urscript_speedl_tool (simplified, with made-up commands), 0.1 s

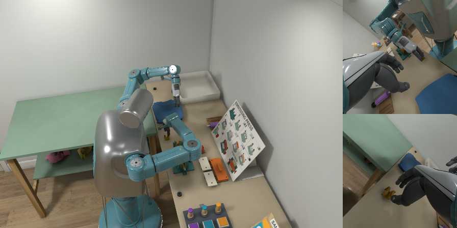R -66 1359 1407, 0 100 0, -25 0 97, 33, tips 15 23 124, 24 71 125, 6 71 125. L -6 1230 1551, 0 100 0, -18 0 98, 41, tips 15 -19 124, 24 -75 125, 6 -75 125. Base. Camera 1423, -2 65 76, 100 3 0

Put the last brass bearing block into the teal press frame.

right: speedl(in_tool([0.001, -0.001, 0.010, 0.00, 0.00, 0.00]), a=5)
right: rq_move(165)
right: set_thumb([0.000, 0.000, 0.000])
right: set_index([0.000, 0.000, 0.000])
right: set_middle([0.000, 0.000, 0.000])
left: speedl(in_tool([0.000, 0.000, 0.000, 0.00, 0.00, 0.00]), a=5)
left: rq_move(148)
left: set_thumb([0.000, 0.000, 0.000])
left: set_index([0.000, 0.000, 0.000])
left: set_middle([0.000, 0.000, 0.000])
set_base([0.000, 0.000, 0.00])
